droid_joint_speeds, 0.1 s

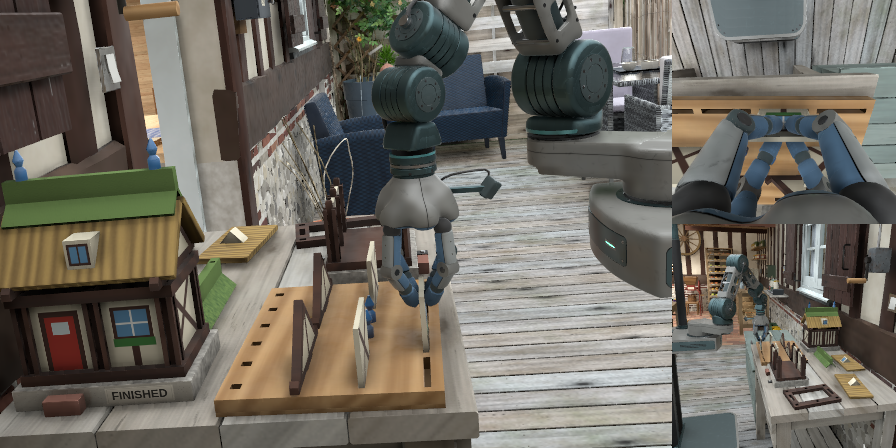R joints 38 -80 20 126 0 34 -1, 428 105 95, 0 0 -100, 74 67 0, 14, tips 0 -16 158, 16 0 158, 0 17 158, -17 0 158. Torso joints 586. Base. Camera 459 1105 460, 7 -96 -25, -99 -5 -10

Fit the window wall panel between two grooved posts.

[0.00, 0.00, 0.00, 0.00, 0.00, 0.00, 0.00, 1.00, 0.000, 0.050, -0.029, -0.088, 0.000, -0.052, 0.000, -0.086, -0.051, 0.081, 0.000, -0.048, 0.000, 0.000, 0.000, 0.00]
